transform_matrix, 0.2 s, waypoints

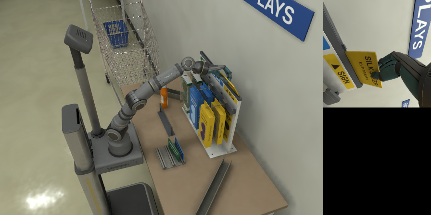R 638 -109 506, 47 -56 -68, 84 6 54, 0, tips 12 33 105, 19 46 105, 5 46 105. Base. Camera 45 -1083 1344, 18 71 -68, 96 -27 -3
matrix: 0.256 0.842 0.474 0.638 0.829 0.061 -0.556 -0.109 -0.497 0.536 -0.682 0.506; gripper: 0.000; thumb: 0.012 0.033 0.105; index: 0.019 0.046 0.105; middle: 0.005 0.046 0.105
base: 0.000 0.000 0.000

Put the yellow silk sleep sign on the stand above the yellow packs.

matrix: 0.256 0.842 0.474 0.638 0.829 0.061 -0.556 -0.109 -0.497 0.535 -0.683 0.502; thumb: 0.012 0.042 0.102; index: 0.018 0.041 0.104; middle: 0.005 0.042 0.104
